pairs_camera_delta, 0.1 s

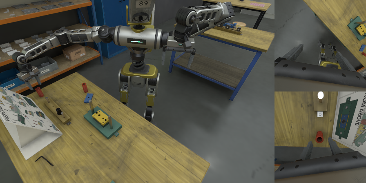R -693 -41 1040, -1 74 67, -44 60 -67, 52. L 184 -132 728, -1 74 67, -98 -13 13, 110. Base. Camera 776, 1 -74 -67

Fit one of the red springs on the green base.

R: position x=+1 y=+5 z=+5 | base forward=+0 left=+0 turn_left=+0.0
